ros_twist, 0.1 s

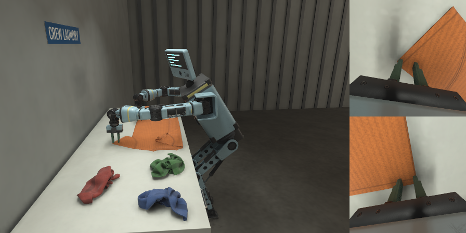R 588 -278 817, 1 0 -100, 100 2 1, 28. L 710 238 819, 0 1 -100, -100 0 0, 28. Base. Camera 349 1853 1489, -4 -95 -29, -100 5 -2

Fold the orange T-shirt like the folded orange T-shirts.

right_twist: {linear: {x: 0.000, y: -0.001, z: -0.015}, angular: {x: 0.00, y: 0.00, z: 0.00}}
right_gripper: {position: 0.028}
left_twist: {linear: {x: -0.001, y: 0.000, z: -0.016}, angular: {x: 0.00, y: 0.00, z: 0.00}}
left_gripper: {position: 0.028}
cmd_vel: {linear: {x: 0.000, y: 0.000}, angular: {z: 0.00}}
